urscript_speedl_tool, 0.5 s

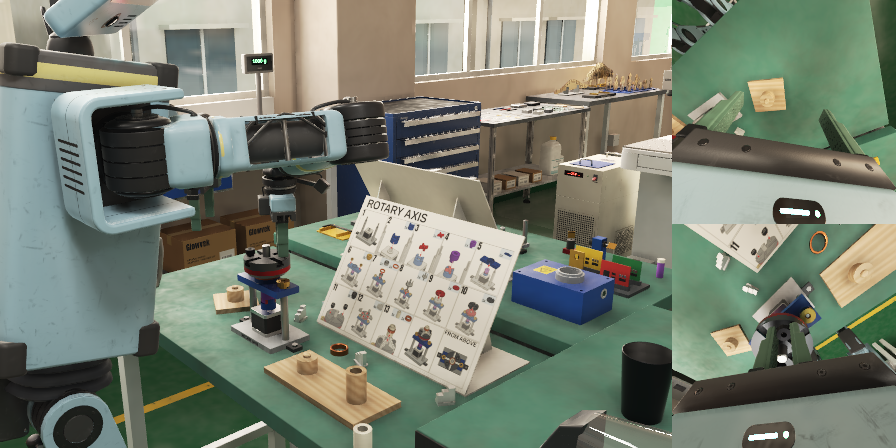R -117 449 1353, -1 100 0, 18 0 -98, 18. L -318 442 1568, 0 100 0, 9 0 100, 106. Base. Camera 643, 0 28 96, 100 2 0

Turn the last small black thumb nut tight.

speedl(in_tool([0.000, 0.000, 0.000, 0.01, 0.00, 1.93]), a=5) # right
rq_move(228) # right
speedl(in_tool([0.000, 0.000, 0.000, 0.00, 0.00, 0.00]), a=5) # left
rq_move(9) # left
set_base([0.000, 0.000, 0.000])
